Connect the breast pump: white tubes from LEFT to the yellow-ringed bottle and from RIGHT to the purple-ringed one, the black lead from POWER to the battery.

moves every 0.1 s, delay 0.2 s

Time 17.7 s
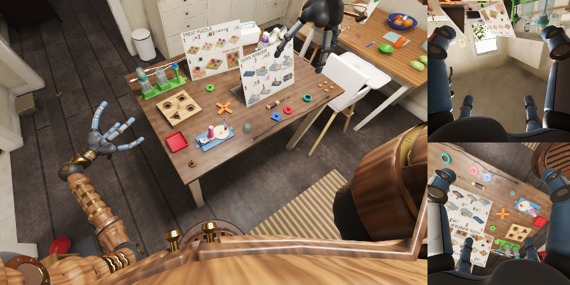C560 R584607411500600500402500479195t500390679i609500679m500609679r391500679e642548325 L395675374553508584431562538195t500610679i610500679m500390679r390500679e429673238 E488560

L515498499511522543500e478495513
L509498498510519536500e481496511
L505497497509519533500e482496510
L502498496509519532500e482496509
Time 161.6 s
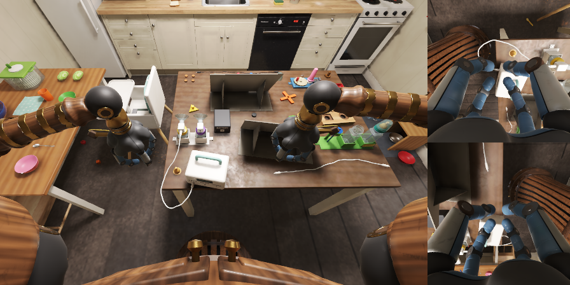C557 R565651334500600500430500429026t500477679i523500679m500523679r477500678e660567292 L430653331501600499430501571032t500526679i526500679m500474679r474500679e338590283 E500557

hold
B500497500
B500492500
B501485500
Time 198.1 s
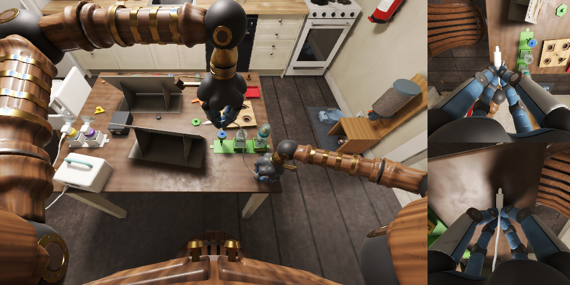C557 R559727343482598503421487440004t500488681i515501681m500513680r489500680e648614285 L504613342500600500430500571000t500507682i510498683m499490682r489499682e400552346 E500557

Rt500506497i493498497m500494497r510500498
Rt500515492i480499489m500481488r519500486
Rt500522488i471499482m499472481r528500478
Rt500517491i477499487m499478486r521500484
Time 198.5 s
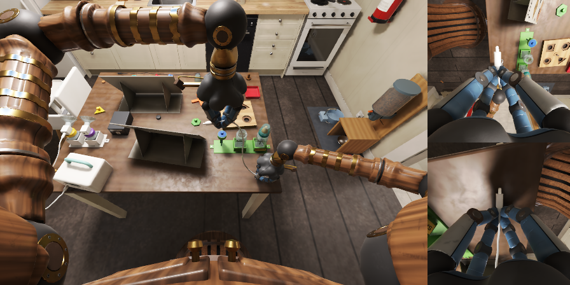C557 R559727343482598503421487440004t500489681i515501681m501512682r491500683e648614285 L504613342500600500430500571000t500507682i510498683m499490682r489499682e400552346 E500557

Ri480498488r520499486
hold
Rt500515491i479498487m499479487r522498485
Ri478498487m499478486r523498485
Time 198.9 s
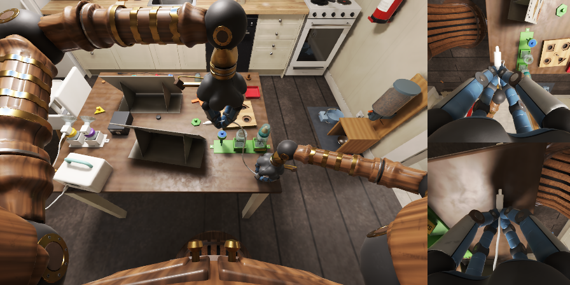C557 R559727343482598503421487440000t500492680i512502680m501511680r491502681e648614285 L504613342500600500430500571000t500507682i510498683m499490682r489499682e400552346 E500557

Rt500516490i477498486m499477485r524498484
Ri476498485m499476484r525498483
R499495499t500517490m499475484r526498483
R499489499t500517489i475498483m499474483r527498482 L497501499
R500480499t500518489i474498483 L492502499
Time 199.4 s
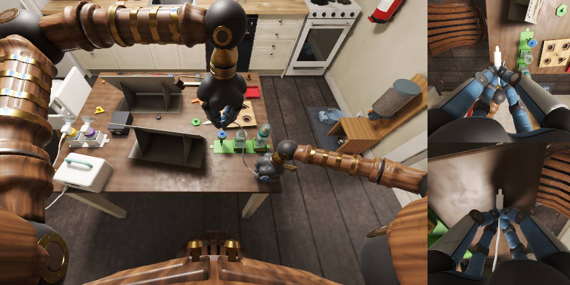C557 R559727343482598503421487440000t500492680i511502680m501511680r491502681e648614285 L504613342500600500430500571000t500507682i510498683m499490682r489499682e400552346 E500557

R500471499500499499500m499473482r528498481 L485503498
R500461498500498498500 L477504497
R501453498500498498500t500520487i471498480m499470479r531498478 L469505498
R502449499500498497500t500523485i467498477m499467476r534498475 L463504498
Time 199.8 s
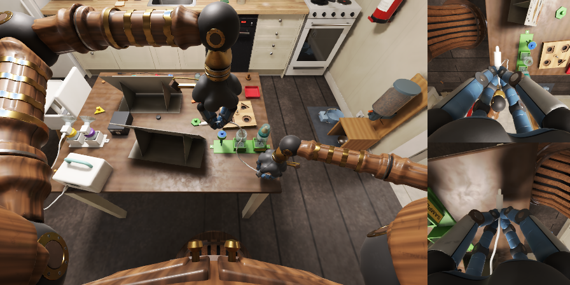C557 R559716343483599503421488439000t500492680i511502680m501511680r491502681e650609285 L499614341500600500430500571000t500507682i510498683m499490682r489499682e396553345 E500557

R502447498499498497500t500525483i464498474m499464473r537498472 L459504498
R502446498499498497500t500527481i462498471m499462470r540498468 L458504498e461509478
R502446498499497497500 L459504498e463511477
R502447498499497497500 L459504498
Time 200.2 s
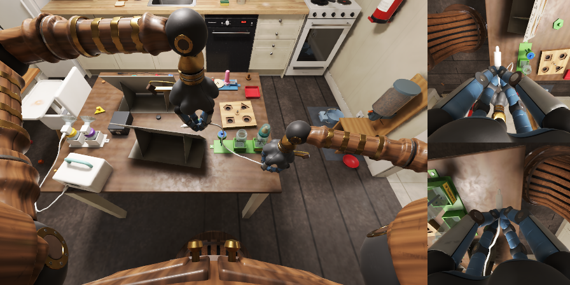C557 R561693342487599503423492437000t500492679i510501680m501510680r491502681e655596288 L483617341500600500430500571000t500507682i510498683m499490682r489499682e381555338 E500557

R503446499499497497500 L458505498
R503446499499497497500 L458505498
R502446499499498497500 L459504498
R502447499499498498500 L459504499500499501500
